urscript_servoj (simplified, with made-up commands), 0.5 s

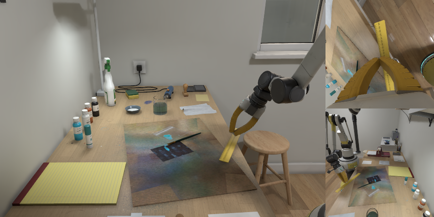R joints 34 34 150 23 74 -147, 538 -227 791, 43 16 -89, -84 -30 -46, 0. Torso joints 12. Camera 44 673 1287, 66 -65 -36, -70 -71 -1
servoj([0.5957, 0.5854, 2.6227, 0.3985, 1.2984, -2.5675])
rq_move(255)
set_torso([0.012])

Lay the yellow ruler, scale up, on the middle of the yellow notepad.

servoj([0.7436, 0.6742, 2.7050, 0.6211, 1.2721, -2.7597])
rq_move(153)
